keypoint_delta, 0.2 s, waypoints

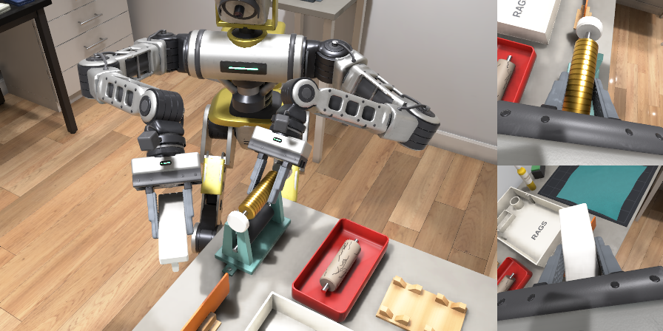R -133 597 570, 11 64 -76, -99 0 -14, 43. L 18 660 724, -36 71 -61, -86 1 52, 35. Base. Camera 1599, -1 63 78, 100 2 0

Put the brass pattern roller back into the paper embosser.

R500500500490499499512499502 L486502508508499496489501508 B500500500
